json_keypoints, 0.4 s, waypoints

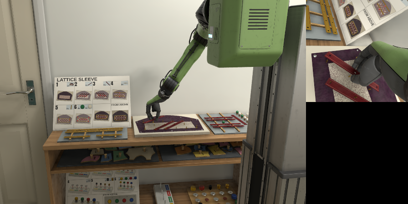R 220 -586 65, -4 2 -100, 71 -71 -4, 15, tips 15 31 124, 24 62 125, 7 61 126, -10 40 63. Base. Camera 423 785 548, -14 -95 -27, -99 14 0
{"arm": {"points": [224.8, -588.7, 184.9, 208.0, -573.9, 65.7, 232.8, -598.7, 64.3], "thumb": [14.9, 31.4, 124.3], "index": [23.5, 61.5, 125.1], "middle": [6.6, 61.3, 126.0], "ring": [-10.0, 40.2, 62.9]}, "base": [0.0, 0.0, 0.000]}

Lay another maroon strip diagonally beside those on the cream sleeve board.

{"arm": {"points": [223.5, -580.5, 170.0, 211.7, -576.9, 50.2, 226.2, -591.9, 50.2], "thumb": [15.4, 35.3, 123.3], "index": [23.0, 60.1, 125.2], "middle": [6.5, 59.2, 125.3], "ring": [-10.0, 40.2, 63.7]}}
